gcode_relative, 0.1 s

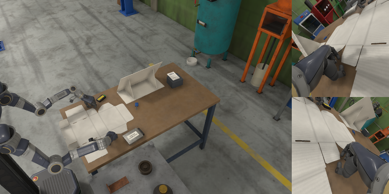R 631 -190 799, 14 15 -98, 68 70 20, 11, tips 17 28 106, 17 65 108, 6 43 74, -10 40 66, -21 40 60. L 627 215 800, 15 -14 -98, -70 68 -21, 11, tips 17 -28 107, 17 -66 108, 6 -44 74, -10 -41 66, -21 -39 60. Base. Camera 419 -1184 2186, 34 64 -69, 86 -50 -4

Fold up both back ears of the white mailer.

T1 G91 G1 X0.0 Y6.2 Z0.7 A0.0 B0.0 C0.0 S11.3
T2 G91 G1 X0.0 Y-6.2 Z0.7 A0.0 B0.0 C0.0 S11.7
